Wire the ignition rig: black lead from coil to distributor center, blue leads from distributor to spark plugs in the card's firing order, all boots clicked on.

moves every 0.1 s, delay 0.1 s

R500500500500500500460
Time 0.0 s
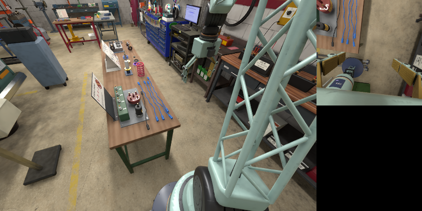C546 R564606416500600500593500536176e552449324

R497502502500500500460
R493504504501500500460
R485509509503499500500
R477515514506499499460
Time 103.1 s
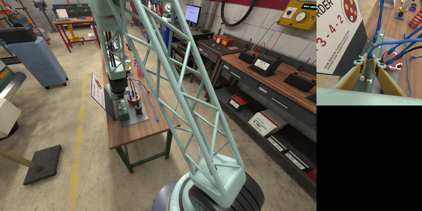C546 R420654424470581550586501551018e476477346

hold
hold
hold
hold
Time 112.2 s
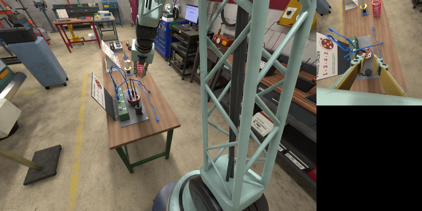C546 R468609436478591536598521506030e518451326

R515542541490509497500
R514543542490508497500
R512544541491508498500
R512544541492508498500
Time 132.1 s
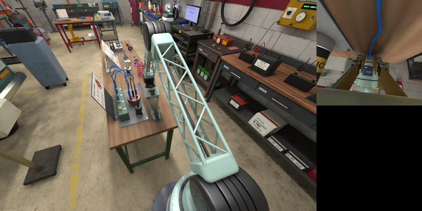C546 R497687403521558421597500526023e499541406

hold
hold
hold
hold
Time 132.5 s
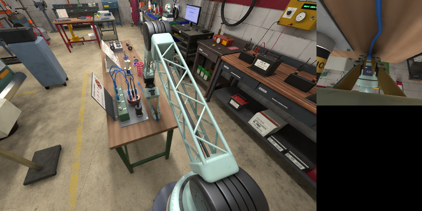C546 R497687403521558421597500526017e499541406

hold
R499494500
R499486500501500500500
R497475499506500502500
R495466498512500504500
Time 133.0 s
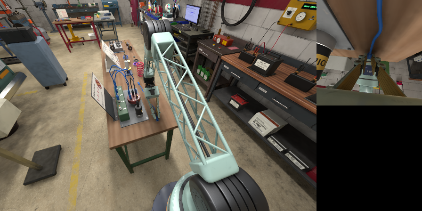C546 R496685403521558421597500526017e499538405

R494462498516500506500
R493462498516500506500
R493464498515500506500
R492464498515500505500
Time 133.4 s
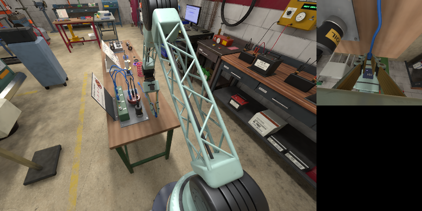C546 R494673402518571432596501526017e501513392

R492464497516499505500
R490463497517499506500
R489463497517499507500
R487462496517498507500
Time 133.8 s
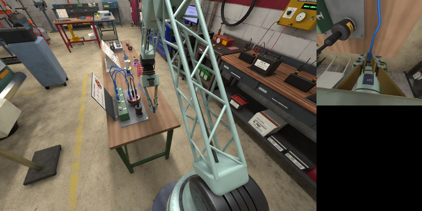C546 R491656401511587453596503528017e505488374

R485463495517498507500
R481464494518497507500
R477466494518496507500
R472469492518495507500
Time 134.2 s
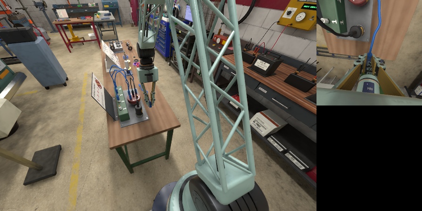C546 R484641399503597477595504532017e509467350

R468472491518495508500
R464476490518494509500
R460479489517493509500
R455484490517492510500
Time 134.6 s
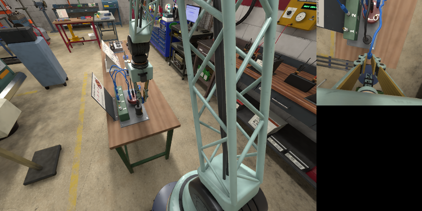C546 R472630395495600503591504540017e510454327

R451489491516492510500
R448497496516492510500
R446507503515492510500
R449520511514494510500
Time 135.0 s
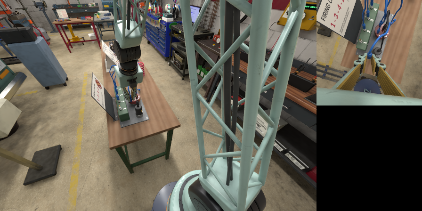C546 R452625392482595525586503551017e507449314

R455530518513496509500
R460536520512497507500
R466538519512498505500
R479534516509499504500
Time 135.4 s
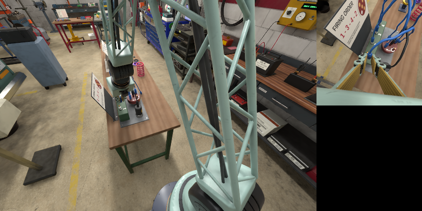C546 R434635398470587539582502557017e494457323

R489525509506499503500
R497514503
R500507502
hold
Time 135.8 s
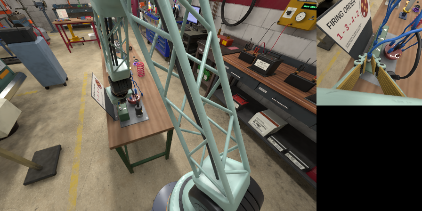C546 R428645402466582547581500558017e483466332

hold
hold
hold
R500503500501500500500
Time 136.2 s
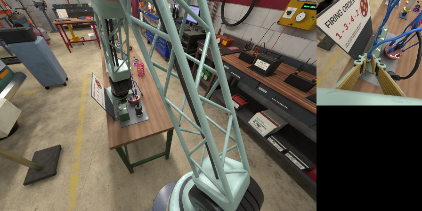C546 R428646403466582547581500558017e483466333

R500505499
R501506499502500500500
R501506499
R500508500501500501500
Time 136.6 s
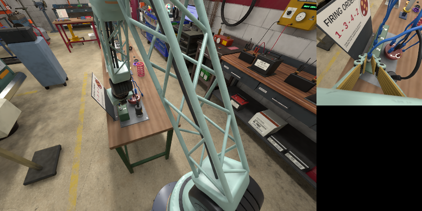C546 R428647402466581547581500558017e481467334

R500511500
R500511500
R500512500
R500512501
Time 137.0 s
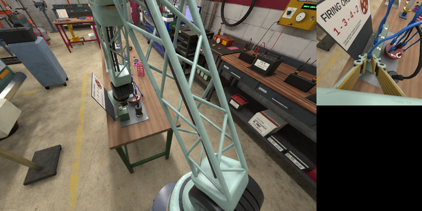C546 R428651402465580548581500558017e479470337

R500511500
R500514501
R499517501
R499519501
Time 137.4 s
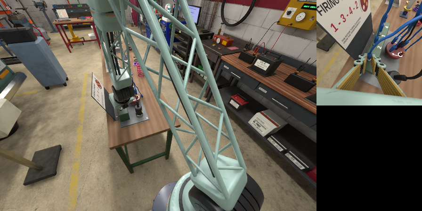C546 R428654403465580549581500558017e477473339

R499521501
R499516502
R499510501497500498508
R500505501
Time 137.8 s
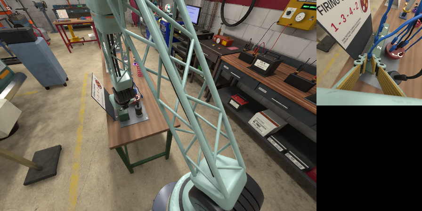C545 R428655403464579550581500558017e476473340

R500502501
R500501500
hold
R500501500
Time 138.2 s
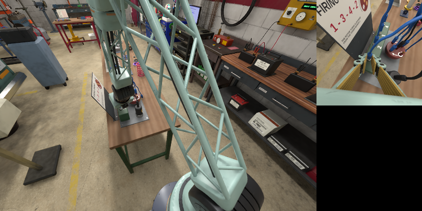C546 R428654402465580548581500558018e477472339

hold
hold
hold
R500499500
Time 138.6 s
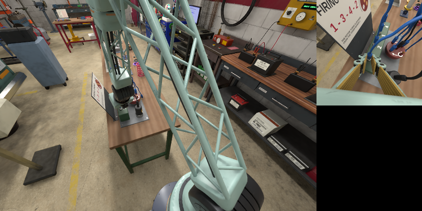C546 R428654403465580548581500558018e477472339

R500498500
R500497500
R500497500501500500500
hold
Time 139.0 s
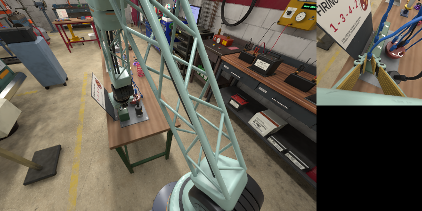C546 R428654402466581548581500558018e478472338

hold
R500498500500500500510
R500498500500500500509
hold
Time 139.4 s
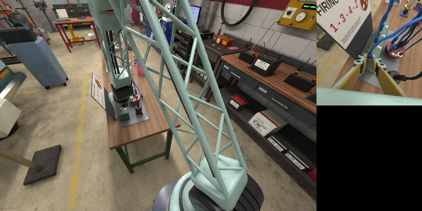C546 R428654403466581548581500558019e477472338

hold
hold
hold
R501499499
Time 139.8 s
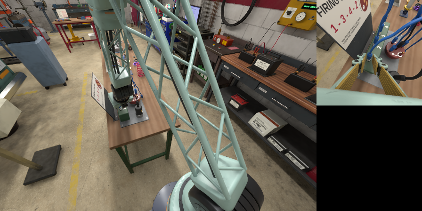C546 R428654403466581548581500558027e478472338

R503495497
R505490494
R511481488501497498500
R517473483502493494500
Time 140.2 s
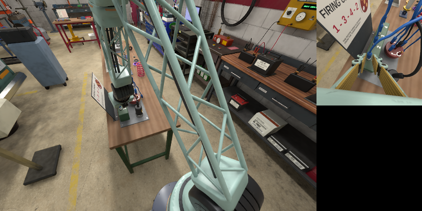C546 R429652401466581548581500558027e479470336

R525466477503490490500
R532463475503487488503
R539465478502487487500
R546468485500488487500
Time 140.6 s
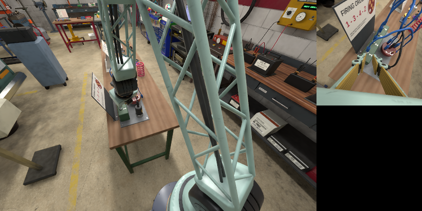C546 R441637392469583547570486570027e491458323

R551477498499490487500
R555483511498492488500
R553492523497494489500
R549498530496495491500
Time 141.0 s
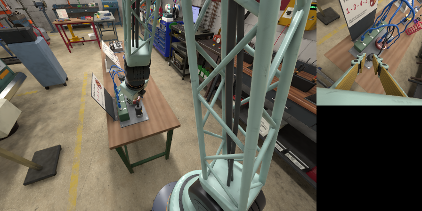C546 R461627392477587543557477579030e508448312

R544506537496494492500
R540512543496493493500
R530518543496493495500
R521521539497493497500
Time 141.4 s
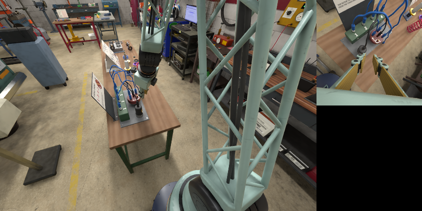C546 R476628407482592534546477586030e517449319

R513521535498493498500
R505521536499491499500
R497523541499489500500
R491526546498486501500
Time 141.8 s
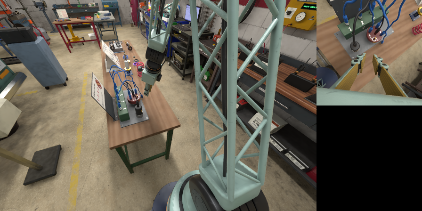C546 R480636421479594528534481592030e518456336

R487529548498483502500
R486530549500482504500
R486532549501482506500
R488533548502482508500
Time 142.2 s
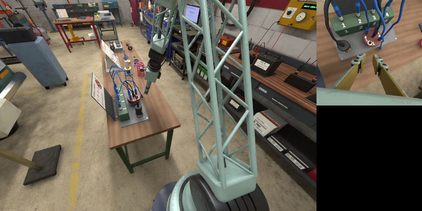C546 R476649440472594518512485598030e518470357

R491536548503482509500
R495540546504482510500
R499542543506483511500
R500542537506485512500
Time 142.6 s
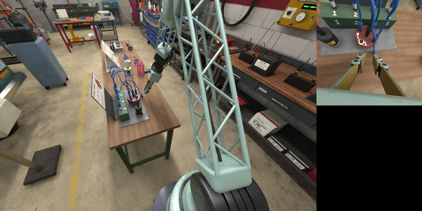C546 R473664459459591509487484598030e520490380

R498539529506487512500
R494532521506490510500
R491522511505493506500
R492511504503497503500
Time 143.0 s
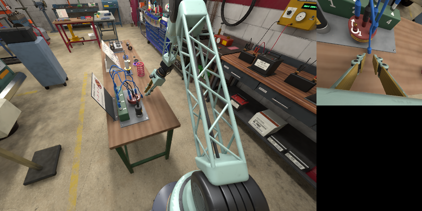C546 R472678469447584505473477594030e526510396

R496503501
R499501500
hold
hold
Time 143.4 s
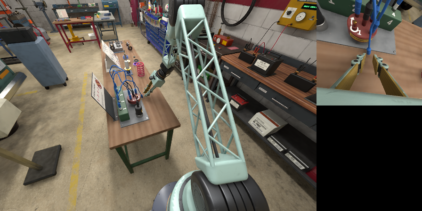C546 R470681470444583505471474592030e526514399

R496502498503500497500
R492503496504501495500
R486506494505501494500
R484508494504501495500
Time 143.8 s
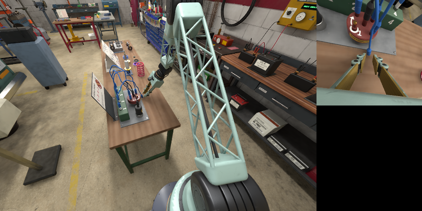C546 R468682469448585509471472591030e524512398

R486508495502500496500
R491505497
hold
R499501500
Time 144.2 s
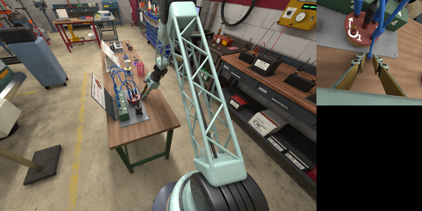C546 R463684467451587512470471591030e517511396

hold
R500500500500500500470
hold
hold
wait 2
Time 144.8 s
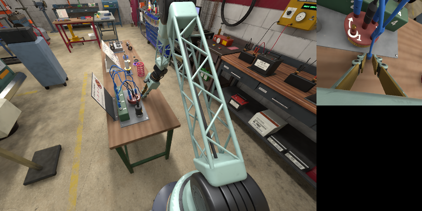C546 R463684467451587512470471591020e517511396

hold
hold
hold
hold
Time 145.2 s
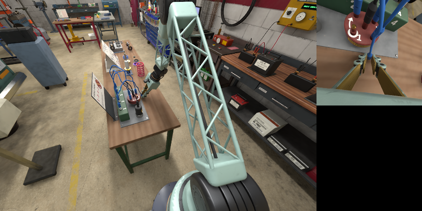C546 R463684467451587512470471591018e517511396

hold
R500493499
R501485499
R506471497498499501500
R510461494495497501500
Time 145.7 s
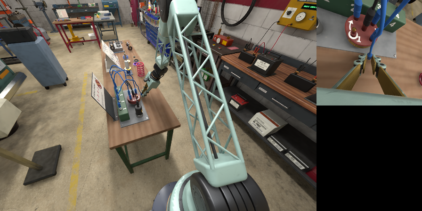C546 R464680467451587512470471591018e517509395

R516451490490494502500
R518448484486492502500
R507454475484490503500
R489462467483490503500
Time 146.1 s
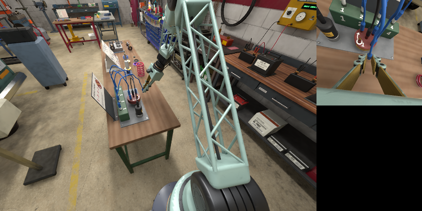C546 R470661462449586497464481591018e523500389

R473477465484490503500
R468490467485491502500
R475503477490494502500
R485509487
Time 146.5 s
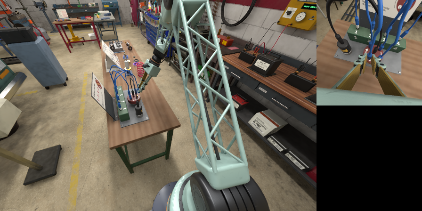C546 R460653449449582475453498588018e520499387

R495507495
R498504498499500502500
hold
hold
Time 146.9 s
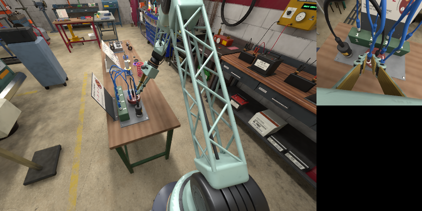C546 R457655447448581472452499588018e518502390

hold
hold
hold
hold
R500504501500501499500
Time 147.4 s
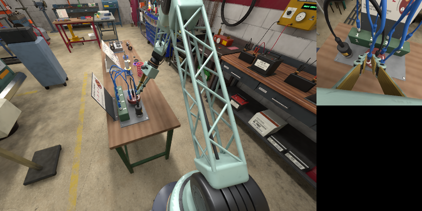C546 R457655447448580472452499588018e518502390

R500508501499502499500
R500511501
R500511501
R500511500501500500500
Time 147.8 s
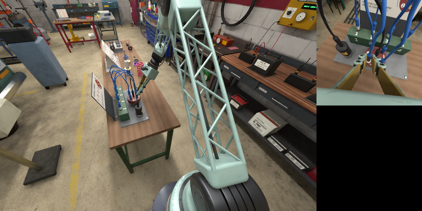C546 R457658447448581472453501588018e518504391

R499513500
R499512500
R499514501
R499515500
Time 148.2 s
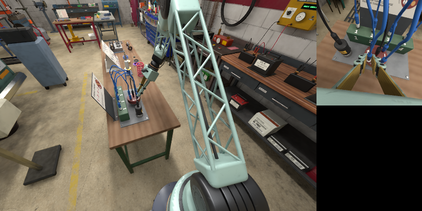C546 R458662447448581472453501588018e517506392

R498521500
R497523500
R498522500
R498517500
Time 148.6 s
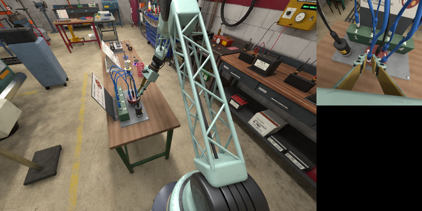C545 R457663448447580472453500588018e517508395

R498511500501500498507
R498507500
R498503500
R499500500
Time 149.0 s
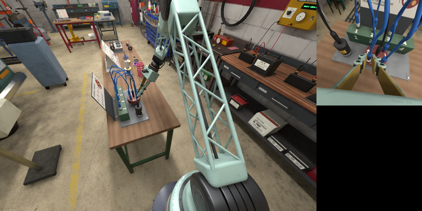C546 R458663447447580471453501588018e518508394

R499499500
hold
hold
R499499500500500500510
R499499500500500500509
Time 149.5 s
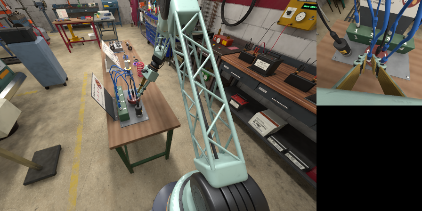C546 R458663447448581472453501588018e517507393

hold
R500499500
hold
hold
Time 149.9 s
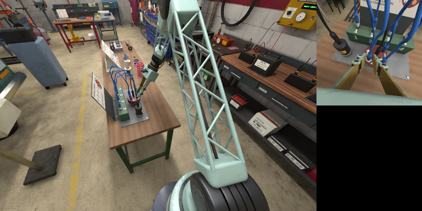C546 R457663447448581472453501588028e517507393

R502497501
R506492503
R514481508501500498500
R523470512503500495500
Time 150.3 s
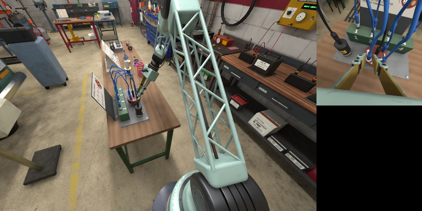C546 R458662447448581472453501588028e518506392

R530461516505500491540
R533457518508500486540
R533458519509500483540
R533458517509500482540
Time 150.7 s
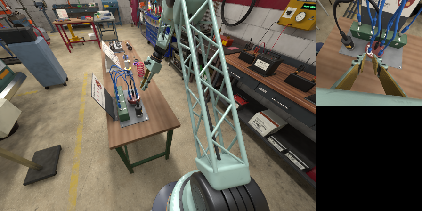C546 R470647453457588478454500589028e522495384

R528467515507500484540
R520477512505500488540
R511488507503500493540
R505495503502500496540
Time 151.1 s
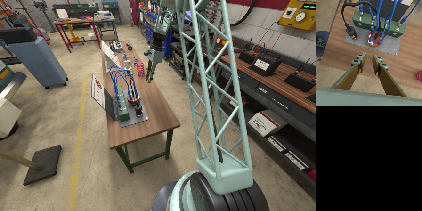C546 R481633460475596488454500589034e521485375

R501499500501499498540
R499501499500499499528
hold
hold
